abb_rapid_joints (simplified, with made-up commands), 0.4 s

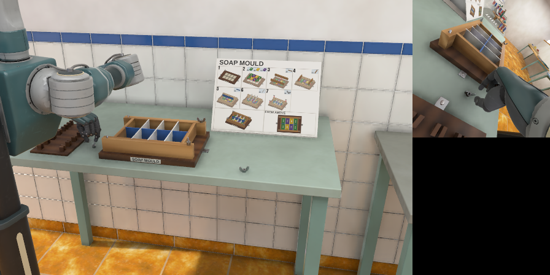R joints 85 -11 -108 90 -99 115 -5, 395 113 44, 3 -8 -100, 30 -95 8, 8, tips 14 30 124, 15 63 125, 6 44 75, -10 40 66, -21 39 59. Torso joints 706. Base. Camera -636 -881 669, 81 41 -42, 45 -89 -1
MoveAbsJ [85.4,-11.4,-107.6,89.8,-98.5,115.1,-5.1], v10, fine, tool0;
g_MoveTo 8.3;
Set_thumb [14.5,30.1,124.0];
Set_index [15.3,63.1,124.9];
Set_middle [5.9,43.8,74.5];
Set_ring [-9.7,40.5,66.1];
Set_little [-21.3,39.2,59.5];
Set_torso [705.9];
Set_base [0.0,0.0,0.0];

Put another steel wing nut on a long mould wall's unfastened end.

MoveAbsJ [85.4,-11.0,-107.7,90.2,-98.6,115.0,-5.0], v10, fine, tool0;
g_MoveTo 8.2;
Set_thumb [15.0,30.9,124.0];
Set_index [15.1,62.6,124.8];
Set_middle [5.7,43.8,74.1];
Set_ring [-9.8,40.5,65.9];
Set_little [-21.3,39.5,59.3];
